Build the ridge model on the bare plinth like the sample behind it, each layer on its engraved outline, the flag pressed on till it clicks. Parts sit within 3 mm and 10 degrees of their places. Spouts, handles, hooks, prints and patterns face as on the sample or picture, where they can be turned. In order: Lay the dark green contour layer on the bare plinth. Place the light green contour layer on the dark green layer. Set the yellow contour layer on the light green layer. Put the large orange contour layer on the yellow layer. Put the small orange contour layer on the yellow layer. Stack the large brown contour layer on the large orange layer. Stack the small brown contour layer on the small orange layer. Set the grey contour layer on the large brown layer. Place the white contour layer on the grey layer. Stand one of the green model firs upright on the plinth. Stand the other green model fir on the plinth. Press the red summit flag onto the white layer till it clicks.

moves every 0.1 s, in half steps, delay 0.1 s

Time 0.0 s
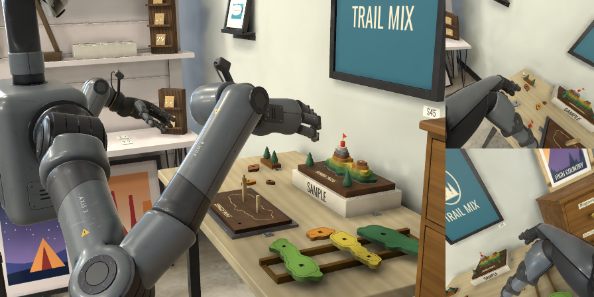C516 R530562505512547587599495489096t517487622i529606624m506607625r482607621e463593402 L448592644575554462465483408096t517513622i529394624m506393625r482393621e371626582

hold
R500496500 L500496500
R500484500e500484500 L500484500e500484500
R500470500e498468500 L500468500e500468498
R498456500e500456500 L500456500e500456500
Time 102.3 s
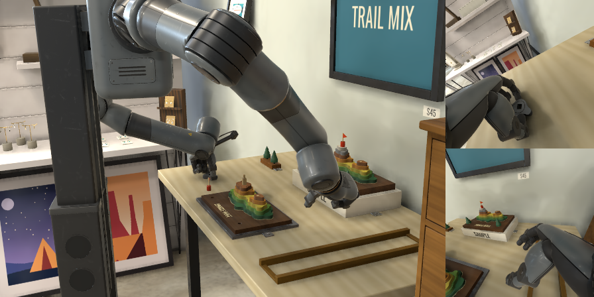C516 R557614532477574563593499536064t517506624i527587625m506587625r487541566e501519444 L482645664514599507548499412015t517476608i526433609m506456569r487460561e404570620

L502478496500502500500t500497499i499505498m500500497r500499497
L509448480500510500500t500498499i500504499m500500497
L519424457500522500500r500499499e474480505
L532410429502540500500r500499500e470474513
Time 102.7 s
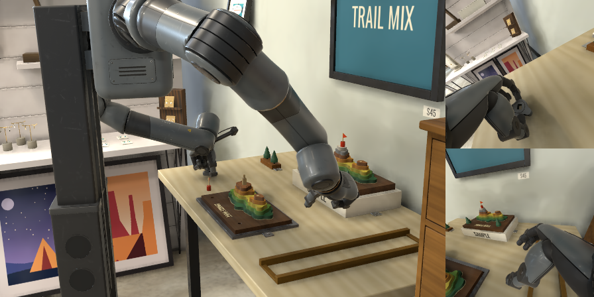C516 R557614532477574563593499536064t517506624i527587625m506587625r487541566e501519444 L483640662514599506545499411015t517476608i526433609m506456566r487459558e402569619

L541410405500552500500t501497499i500505498e473476517
L546422390498560500500t501496498i500506497r500499499e483484523
L550438384498562500500t501495498m500499499e497494530
L552462382498564500500t501494498i500507497e511504534
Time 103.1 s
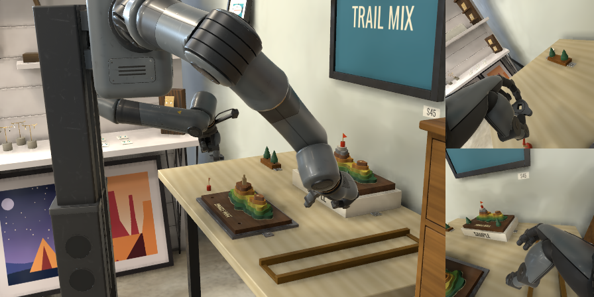C516 R557614532477574563593499536064t517506624i527587625m506587625r487541566e501520444 L491621643515599501511499401015t517476608i526433609m506456565r487458558e397565623

L554486384498564498500i500508497e525514531
L554498384498564498500e535522529
L552500386498564500500e543524523
L547500398498556500500e545524516
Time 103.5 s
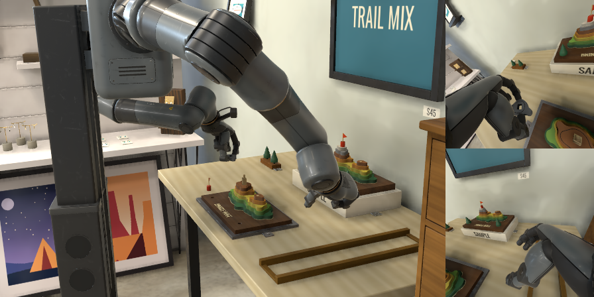C516 R557614532477574563593499536064t517506624i527587625m506587625r487541566e501519444 L502616618514599494465499406016t517476608i526433609m506455564r486458557e402568629

L537502417498546500500e540522513
L524504447498530500500
L513506474498516498500
L504514490i500506498
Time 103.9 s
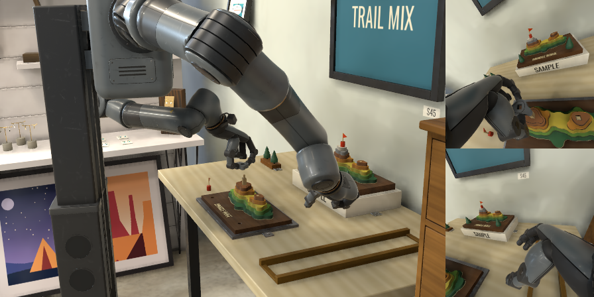C516 R557614532477574563593499536064t517506624i527587625m506587625r487541566e501519444 L509616600510599489436498423016t517476608i526433609m506455564r486458557e410572631

L500520498t501497499i500504499
L500514502t500498499i500503499
Lm500501501r500500501
Lm500501502
